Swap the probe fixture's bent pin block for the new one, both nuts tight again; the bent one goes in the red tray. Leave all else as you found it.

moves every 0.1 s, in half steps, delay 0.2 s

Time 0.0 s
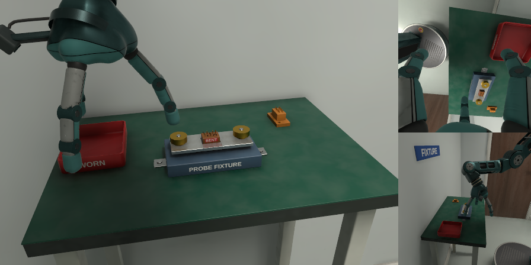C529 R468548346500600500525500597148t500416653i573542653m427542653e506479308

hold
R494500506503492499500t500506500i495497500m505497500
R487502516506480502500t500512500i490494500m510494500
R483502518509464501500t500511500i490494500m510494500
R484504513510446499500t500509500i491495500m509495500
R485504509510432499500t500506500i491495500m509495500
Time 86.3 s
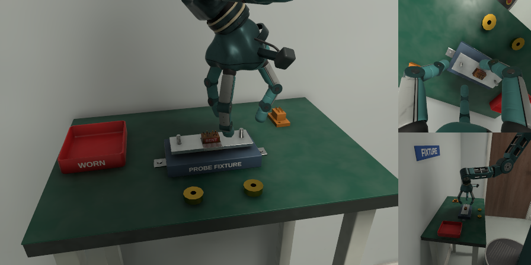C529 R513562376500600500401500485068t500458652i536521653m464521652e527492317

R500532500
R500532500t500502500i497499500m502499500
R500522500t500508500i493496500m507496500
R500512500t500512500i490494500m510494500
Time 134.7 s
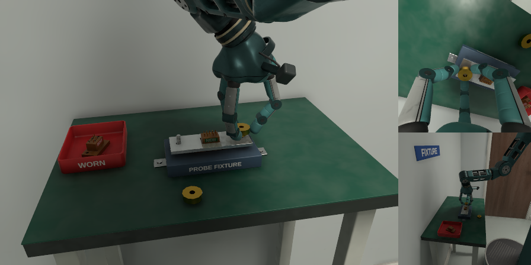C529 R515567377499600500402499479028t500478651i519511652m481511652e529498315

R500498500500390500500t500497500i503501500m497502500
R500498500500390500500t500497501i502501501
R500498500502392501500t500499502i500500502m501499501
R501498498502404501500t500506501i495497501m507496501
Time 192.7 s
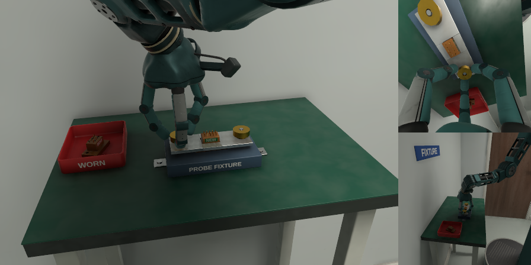C529 R488566372500600500442500419036t500473652i522513652m478513652e521498310

R503502499500392500500t500502500i498499500m502499500
R502500501502404501500t500507501i493496500m508496500
R502498501502420501500t500510501i490494500m510494500
R502500501502454501500t500511500i490494500m510494500
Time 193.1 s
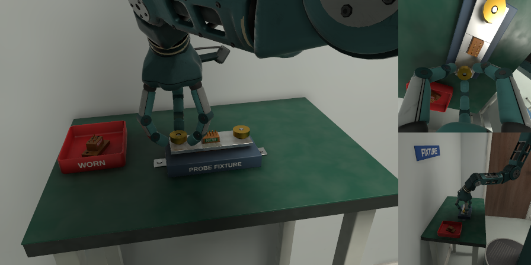C529 R488566372500600500517500401034t500475652i522513652m479512653e530503302

R500500500500484500500t500504498i494497497m506497497
Rt500512493i483490489m518489488
R500502500t500521487i473484480m528484479
R500500500500506500500t500523486i471483478m530483477
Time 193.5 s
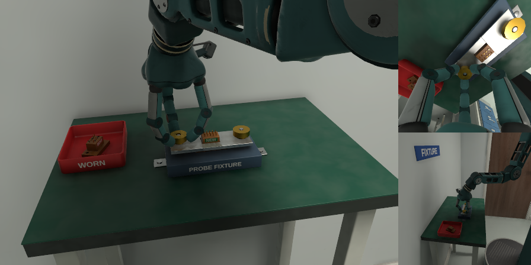C529 R488566372500600500537500407024t500479652i518510652m483510653e532504302

R501498498500532500500t500522487i471484479m529483478
R501498498500564500500m529483479
R501498498500588500500i472484480
R499498497500604500500
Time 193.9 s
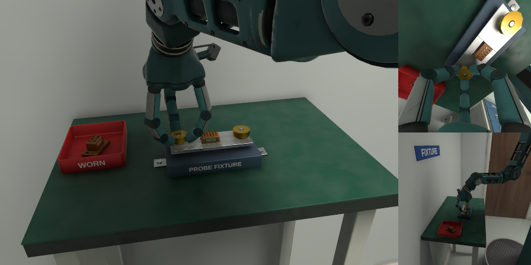C529 R488567373500600500513500401022t500481651i517510651m483510652e530503303

R498498499500612500500
R498498499501612498500
R498498499499612497500
R498498499498610499500t500516492i478488486m523487485
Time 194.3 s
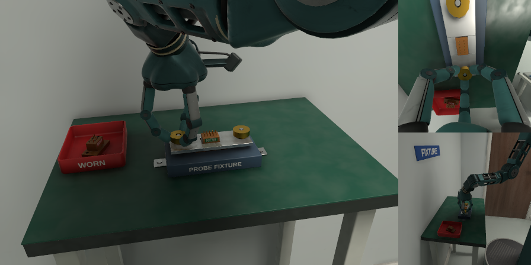C529 R488567373499600500438500421022t500481651i517510651m483510652e521498310

R498498499500598500500t500506497i492496496m508495496
R498498499501574498500t500499500i501500500m499500500
R498498499498514499500t500499500
R497498501498454499500t500499500i501501500m499501500
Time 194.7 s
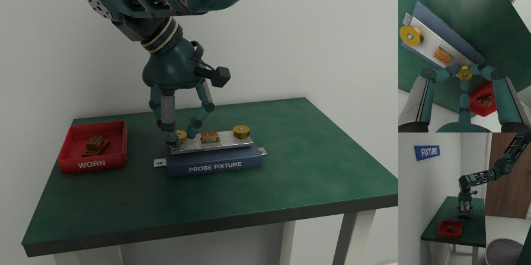C529 R488567372500600501403500475024t500480651i518510652m483510652e514492318

R498498499500414500500t500499500i501501500m498501500
R501500498500396500500t500495500i504503500m494503500
R503500499500390500500t500494500i505503500
R503500499500390500500
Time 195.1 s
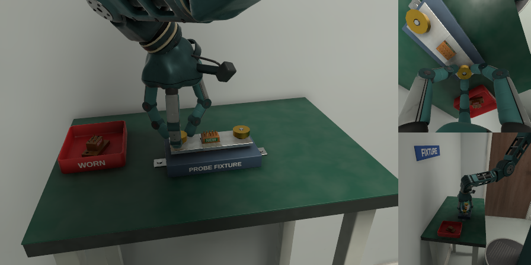C529 R488566372500600500427500432031t500476652i520512652m480512652e518497312

R503500499500390500500t500498500m498501500
R501500498500392500500t500502500i498499500m502499500
R502500501502404501500t500508500i492496500m508496500
R502500501502426501500t500510500i490494500m510494500
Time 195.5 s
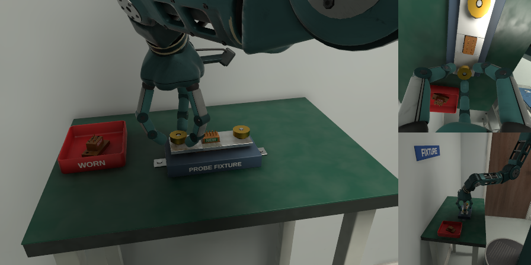C529 R488566372500600499500499400039t500472652i524514652m476514652e529503303

R502500501500486500500t500511501i490494500m510494500
R500500500500548500500t500500501i499500500m501500500
R501502498500586500500t500508496i488493493m513493493
R501504498500604500500t500518489i476486483m524486483
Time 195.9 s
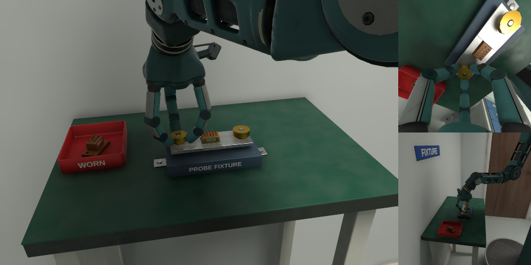C529 R488566372500600500513500401026t500479654i518511654m482510654e530503303

R500502500499610497500t500525485i469482477m531482477
R500500500499612497500i470483479m530483478
R500500500500612500500t500523487
R500498500500608500500t500518491i477487485m523487485
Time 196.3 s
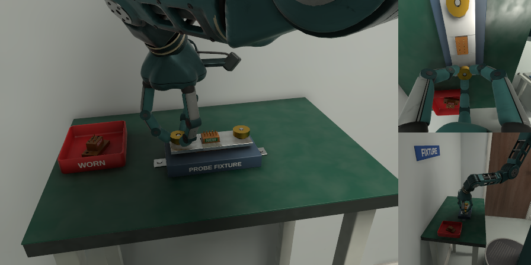C529 R488567372500600500447500415022t500480652i517510652m484509652e524500307

R500498500500596500500t500506497i491495496m508495496
R500498500500574500500t500499500i500500501m499500500
R500498500500514500500t500499500i501500500
R500500500500452500500t500499500i501501500m499501500
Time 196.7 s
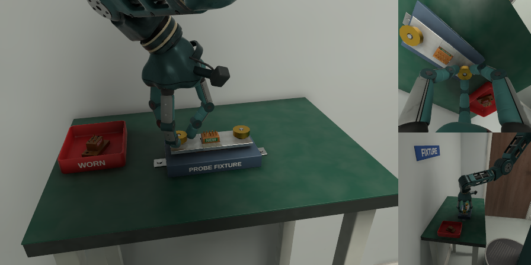C529 R488566372500600500402500480025t500479652i518510653m483510652e512490321

R500500500500414500500t500498500i501501499m499501500
R501500498500396500500t500494500i505503499m494503500
R501500498500390500500t500494500i506503499m494504499
R500500500502390501500t500497500i505503500m495503500
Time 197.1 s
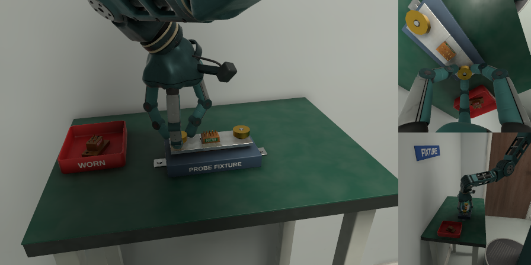C529 R488566372500600499426499433031t500475652i521512652m480511653e518496312

R502500501502390501500t500499500i502501500
R503500499502392501500t500502500i498499500m502499500
R503500499503402499500t500508500i493496500m507496500
R502498501503426499500t500511500i491495500m510494500
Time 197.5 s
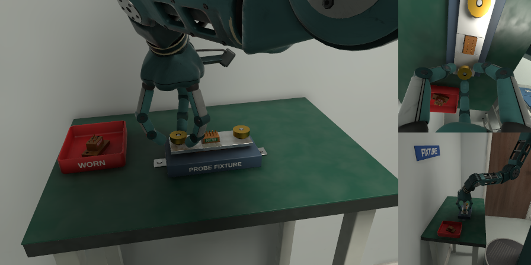C529 R488566372500600499500499400039t500472652i524514652m476514652e529503303

R502500501500486500500t500511500i491495500m510494500
R500502500500548500500t500501499i499499499m502499499
R501502498498586499500t500509494i488493492m514492491
R501502498498604499500t500519489i476486484m524486483
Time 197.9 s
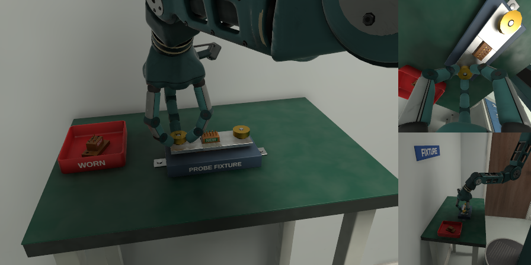C529 R488566372500600500514500401025t500480653i519511653m482510654e530503302

R500500500500610500500t500524486i472484480m528484479
R500498500501612498500t500523487i473484481m527484480
R501498498501612498500t500522488m526485481
R501498498500608500500t500517492i479488487m521488487
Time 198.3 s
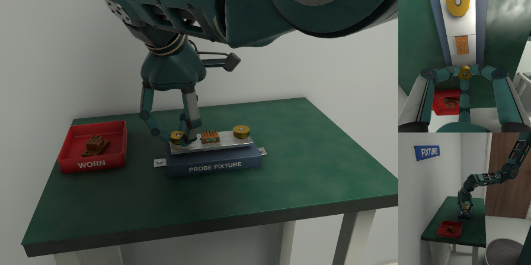C529 R488567373499600500447499415022t500481651i517510651m484509651e524500307

R501498498500598500500t500506498i492496497m507496497
R501498498498574499500t500499500i501500500m499500500
R500498500498514499500t500499500
R498498499500452500500t500499500i501501500m499500500
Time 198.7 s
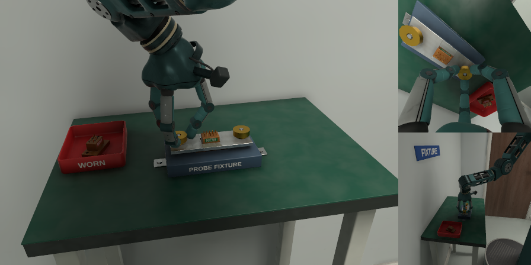C529 R488567373500600500402500481025t500479652i518511651m483510652e512489321

R499500497502412501500t500498499i501501499m499501499
R501500498500396500500t500496499i503502499m497502499
R502498501500390500500i503502500
R502500501500388500500i501501500m498501500
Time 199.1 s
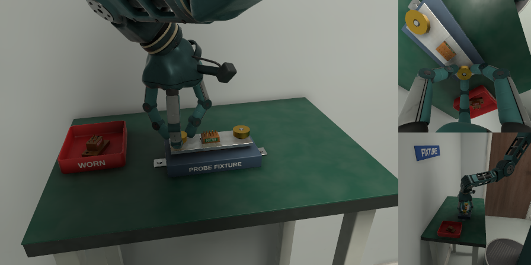C529 R488567372500600500426500433030t500476651i520512651m481511651e518496312

R503502499502390501500t500499501i501501501m497502501
R500500500502392501500t500499502i501500502m499500502
R502498501502404501500t500505501i496498501m505497501
R502498501502426501500t500511501i491495501m509495501
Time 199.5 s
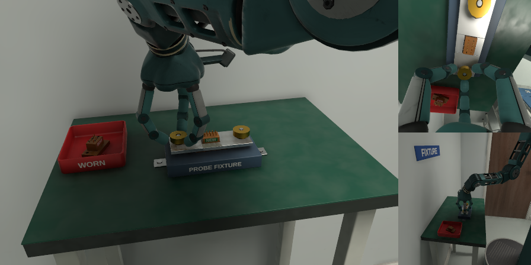C529 R488567372500600500500500400036t500474652i523513652m478513652e529503303

R503500499500486500500t500512500i490494500m509495500
R502502501500548500500t500503498i495497497m506497497
R501504498498586499500t500510493i484491490m517490489
R501504498498604499500t500519487i474485481m527485480
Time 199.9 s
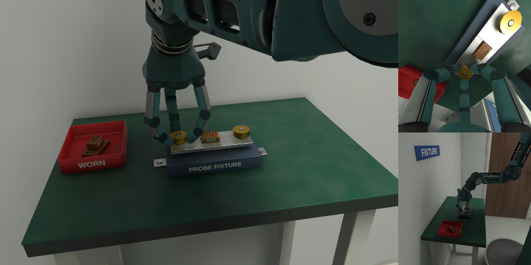C529 R488566372500600500514500401025t500480654i518511654m482510654e530503302

R500500500500612500500t500521488
R501498498501612498500t500522488i472484480m528484480
R501498498501612498500
R501498498500608500500t500516491i478488486m522487486
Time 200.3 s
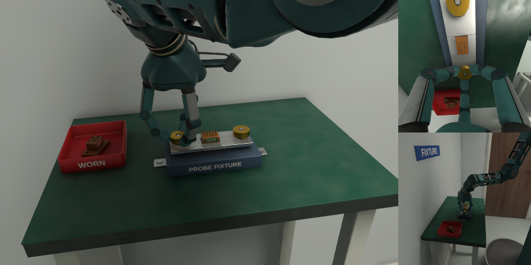C529 R488567373499600500438500422022t500481651i517510652m484509652e521498310

R501498498498596499500t500506497i492495496m508495496
R501498498498578499500t500499500i501500500m499500500
R501498498500546500500t500499500
R501498498500516500500t500498500i501501500m499501500
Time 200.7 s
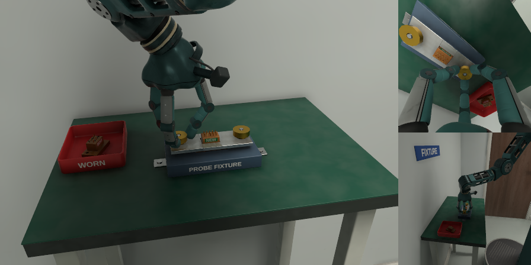C529 R488567373500600500403500475024t500480651i518510652m483510652e514491319

Rt500498500i502501500m499501500
Rt500495500i505503500m495503500
R499500502500500500500t500495500m494503499
Rt500496501m495503500
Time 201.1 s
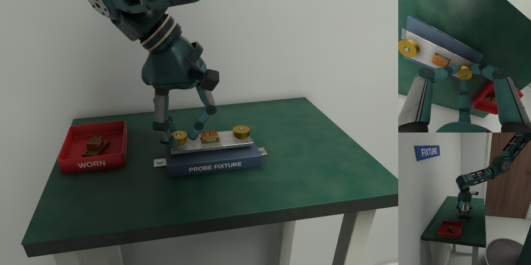C529 R488567372500600500401500489031t500476651i521512652m480512652e511488322

R499500502500494500500m498501500
R500500500500468500500
R500500500500436500500
R499500497500412500500
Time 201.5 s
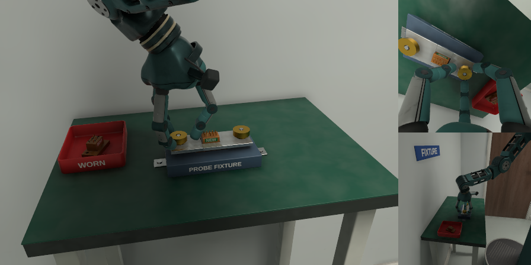C529 R488567373500600500402500479040t500472652i524514652m475514652e512490321

R501500498500396500500
R503500499500390500500
R503500499502390501500
R501500498502390501500
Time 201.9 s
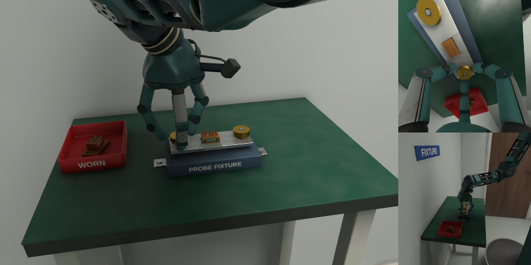C529 R488567372500600499442500418040t500472652i524514652m476514652e521498310

R501500498500392500500t500503500i498499500m501499500
R502500501500404500500t500508500i494496500m506496500
R501500503502426501500t500512500i490494500m509495500
R502500501502486501500t500511500i490494500m510494500
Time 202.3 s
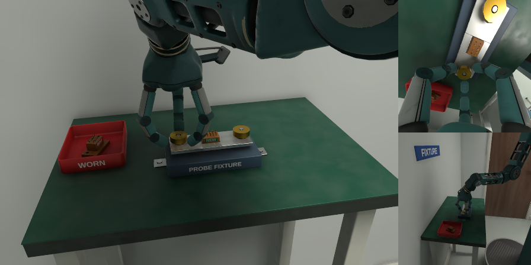C529 R488567372500600499517499401035t500476652i522513652m477513652e530503303

R500500500500548500500t500501500i499499500m502499500
R501502498498586499500t500509494i489493493m511493493
R501502498500604500500t500519488i477487484m522487485
R500502500500610500500t500526484i471483478m529483479
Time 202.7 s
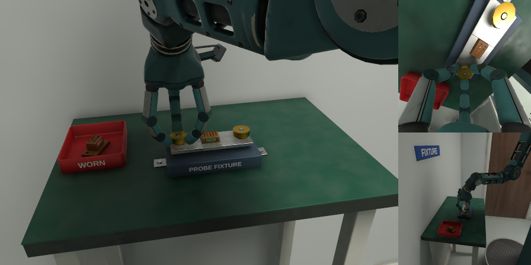C529 R488566372500600499495499400025t500480653i518510653m482510653e528502304

R500500500500612500500t500525486i472484480m528484481
R500498500500612500500m527484481
R500498500499608497500t500518491i478487486m521488487
R500498500498596499500t500506497i492495496m508496496
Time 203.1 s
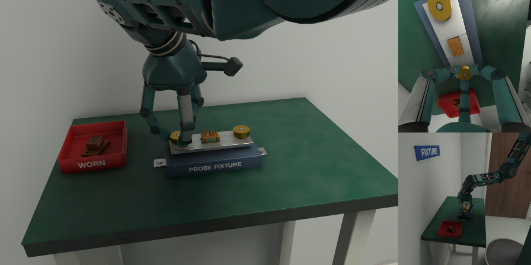C529 R488567373499600500423499436022t500481652i517510651m483510651e518496313

R500498500500574500500t500499500i501500500m499500500
R500498500500514500500t500499500
R500498500500452500500t500499500i501501500m499501500
R498498499500414500500t500498500i501501500m498501500
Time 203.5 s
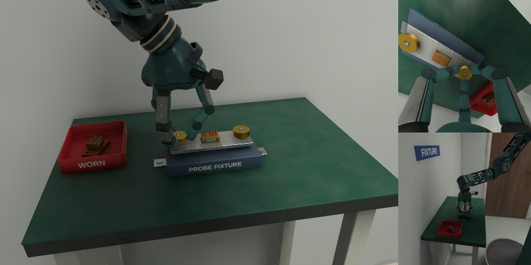C529 R488567373500600500402500478027t500479652i519511652m481511652e512490321

R501500498500396500500t500495500i504502500m495503500
R500500500502390501500t500494500i505503500
R502500501502390501500t500495500i504502500m496502501
R503500499500388500500t500498500
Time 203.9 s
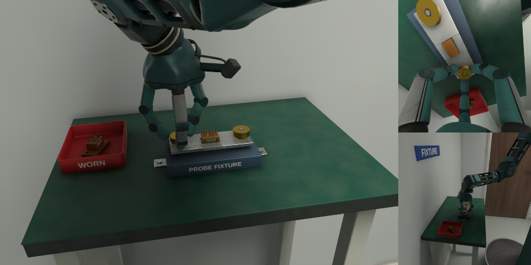C529 R488567372500600499434500425033t500475652i521512652m479512652e518496313

R501500498500392500500t500503500i498499500m501499501
R502500501502404501500t500509500i493496500m507496500
R502500501502426501500t500511500i490494500m511494500
R502500501502486501500t500511500i490494500m510494500
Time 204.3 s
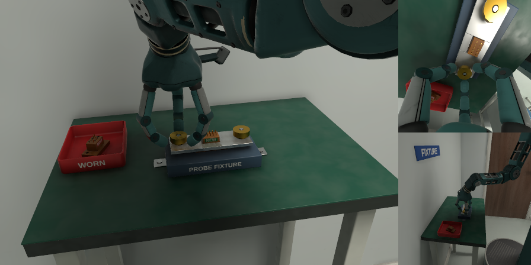C529 R488567372500600499517499401034t500476652i522513652m478513653e530503303

R500500500500548500500t500504498i494497497m506496497
R501502498498586499500t500513492i483490489m518489488
R500504500498604499500t500522486i472484480m528484479
R500500500501610498500t500524485i472484479m529483478
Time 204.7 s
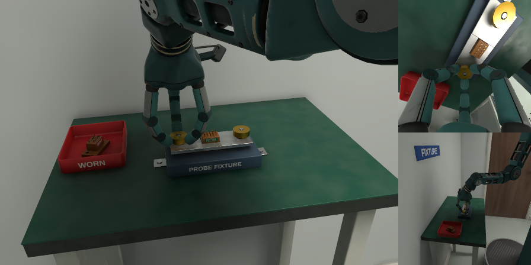C529 R488567372499600499495499400024t500480652i517510652m483510653e529502304

R500498500501612498500t500523486m528484479
R502498501500612500500t500523487i473484481m528484480
R502498501500608500500t500518491i479488487m522487486
R502498501500596500500t500506498i492496497m508495497
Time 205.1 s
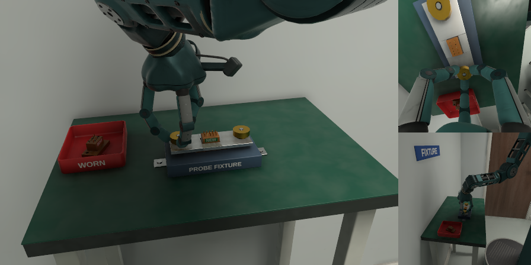C529 R488567372500600500430500428022t500480651i516509651m484509651e521498310

R502498501498574499500t500499500i501500500m499500500
R502498501498514499500t500499500
R500498500500452500500t500498499i501500499m499501499
R501500498500414500500t500498499i501500499m499501499
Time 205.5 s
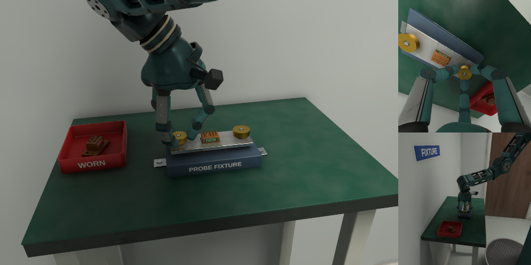C529 R488567373500600500403500478027t500478652i519511652m482510652e512490321

R501500498500396500500t500495500i504502499m495503500
R500498500502390501500t500494501i505503500m495503501
R500500500502388501500t500496501m496503501
R503502499500390500500i502501501
